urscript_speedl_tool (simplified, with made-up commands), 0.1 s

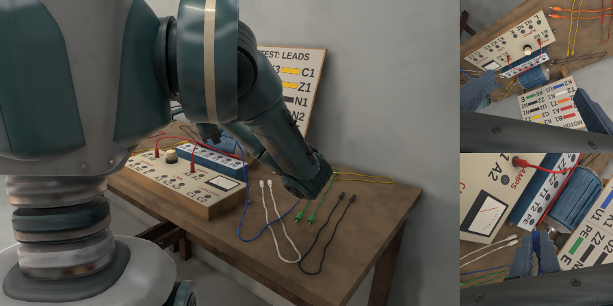R -39 281 825, 22 73 64, -27 -59 76, 11. L -402 55 866, 43 85 30, -15 -26 95, 110. Base. Camera 456, 0 37 93, 100 0 0

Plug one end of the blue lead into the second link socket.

right: speedl(in_tool([0.038, -0.003, -0.014, 0.11, -0.01, -0.33]), a=5)
right: rq_move(255)
left: speedl(in_tool([0.000, 0.000, 0.000, 0.00, 0.00, 0.00]), a=5)
left: rq_move(0)
set_base([0.000, 0.000, 0.00])
